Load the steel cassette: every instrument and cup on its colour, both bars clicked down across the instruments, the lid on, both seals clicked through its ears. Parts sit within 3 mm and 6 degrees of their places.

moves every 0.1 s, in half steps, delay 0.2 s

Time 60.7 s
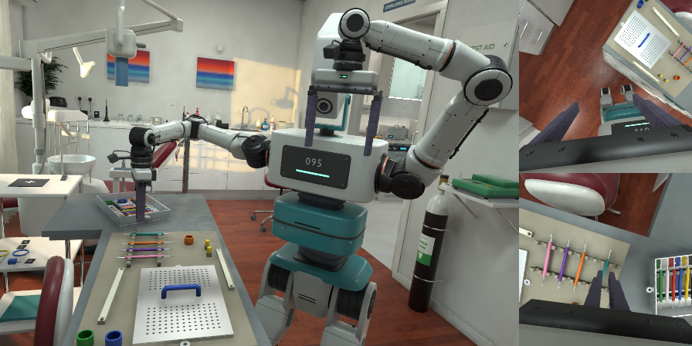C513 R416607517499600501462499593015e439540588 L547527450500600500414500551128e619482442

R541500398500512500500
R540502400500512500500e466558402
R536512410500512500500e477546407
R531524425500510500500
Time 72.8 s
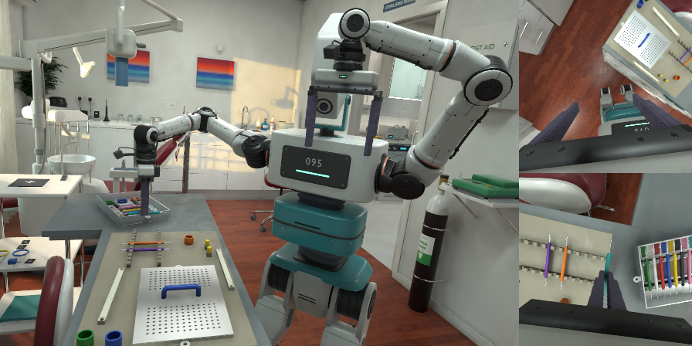C513 R410607540500600499466501594008e453527601 L547527450500600500414500551128e619482442

R451500592502484501500
R449500591502484501500
R448500593502484501500e510506511
R448500593502484501500e505512508
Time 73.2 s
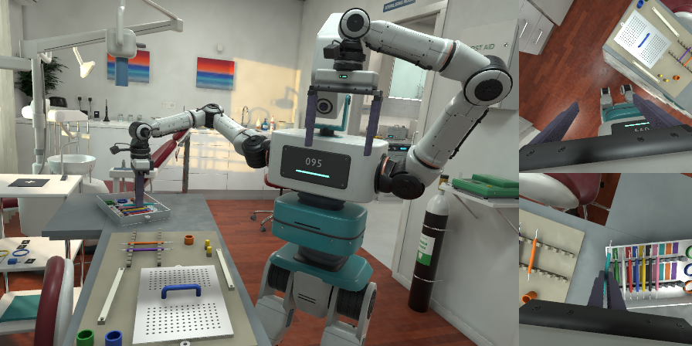C513 R398607562500600500453500588008e458524604 L547527450500600500414500551128e619482442

R449500591500484500500
R451500592502484501500
R450502589502484501500
R456516576502486501500
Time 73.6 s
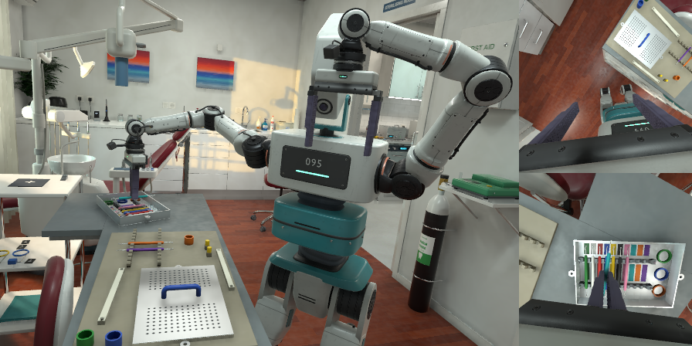C513 R388607580501600499444501583008e458527605 L547527450500600500414500551128e619482442

R466530559502488501500
R481532535
R492526514
R499516502
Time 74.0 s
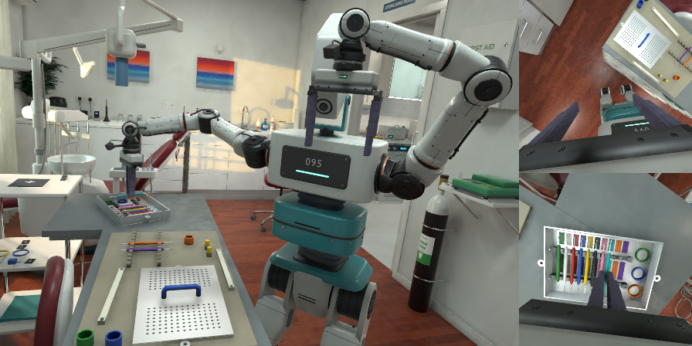C513 R381612593500600500438500578008e454531603 L547527450500600500414500551128e619482442

R500510500
hold
hold
hold
